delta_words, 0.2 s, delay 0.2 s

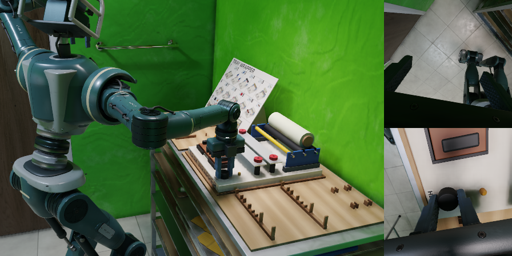R 118 586 1079, 1 100 0, 93 -1 37, 30. L -510 313 1796, 0 100 0, 75 0 -66, 110. Base. Camera 640, 1 37 93, 100 -3 0

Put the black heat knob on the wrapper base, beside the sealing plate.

R down 5 tipaway 0 close 10 L right 2 up 1 tipaway 0 B500500500
